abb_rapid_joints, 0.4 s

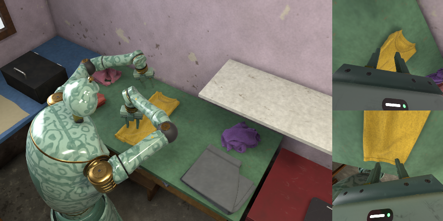R joints 116 3 -91 101 -110 107 13, 404 55 102, -7 -1 -100, 77 -64 -4, 41. L joints 103 47 -76 86 -128 107 56, 634 269 109, 19 -13 -97, 76 -61 23, 41. Torso joints 184. Base. Camera -29 -906 1296, 39 58 -72, 83 -56 0
T_ROB_R: MoveAbsJ [116.2,3.4,-90.7,101.3,-110.1,107.0,13.0], vmax, fine, tool0;
T_ROB_R: g_MoveTo 40.6;
T_ROB_L: MoveAbsJ [103.3,46.6,-76.3,85.6,-127.9,106.9,55.6], vmax, fine, tool0;
T_ROB_L: g_MoveTo 40.6;
Set_torso [184.1];
Set_base [0.0,0.0,0.0];

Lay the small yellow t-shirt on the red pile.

T_ROB_R: MoveAbsJ [115.2,11.9,-90.3,99.6,-106.4,103.0,-8.8], vmax, fine, tool0;
T_ROB_R: g_MoveTo 43.6;
T_ROB_L: MoveAbsJ [102.5,48.6,-74.0,92.3,-128.5,111.2,71.6], vmax, fine, tool0;
T_ROB_L: g_MoveTo 43.6;
Set_base [0.0,0.2,0.0];
